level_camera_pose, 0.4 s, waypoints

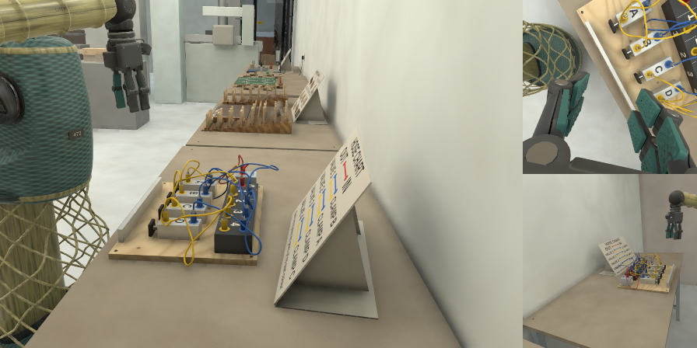R -323 194 1083, 7 100 6, 68 -1 -73, 60. Base. Camera 501, 1 33 94, 100 -3 0
R419549521507600506568499427060 B500500500

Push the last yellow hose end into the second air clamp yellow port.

done
